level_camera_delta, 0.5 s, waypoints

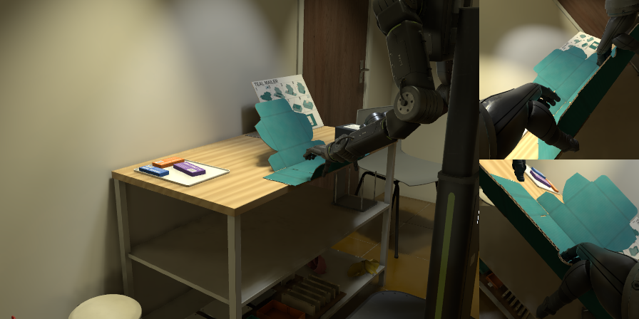R 387 529 1763, -7 100 5, -85 -9 53, 81, tips 13 -10 103, 18 89 104, 3 91 105, -11 90 102, -24 88 86. L 266 484 1619, -22 86 45, 38 50 -78, 72, tips 13 3 105, 18 -81 105, 4 -82 105, -10 -82 102, -24 -83 89. Base. Camera 1339, 0 27 96, 100 1 0

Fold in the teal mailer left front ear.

R501506500498500497500t500500500i500500500m501496502r500500500l500499500 L499506504500500500499t500500500i500500500m500500500r500500500l501500500 B500500500
